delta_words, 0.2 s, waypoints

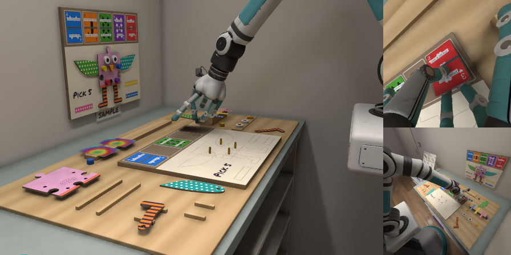R 19 273 1111, -38 91 18, 82 42 -39, 2, tips 0 -7 146, 102 -33 138, 7 7 147, -6 7 148, -102 -33 138. Base. Camera 336, 0 27 96, 100 0 0

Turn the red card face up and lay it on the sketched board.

R right 0 tipaway 0 close 2t500501500i499500500m498498499r502498499l501500501 B500500500
